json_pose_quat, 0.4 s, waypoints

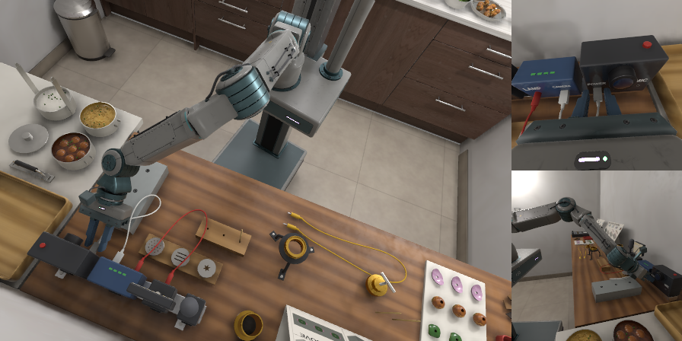R 833 -104 62, 79 16 -59, 20 -98 -1, 27. Base. Camera 842 254 881, -46 -14 -88, -51 85 14
{"arm": {"position": [0.833, -0.104, 0.062], "rotation": [0.048, -0.887, -0.087, -0.450], "gripper": 0.027}, "base": [0.000, 0.000, 0.000]}

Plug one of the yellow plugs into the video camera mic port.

{"arm": {"position": [0.785, -0.099, 0.120], "rotation": [0.034, -0.889, -0.062, -0.452]}}
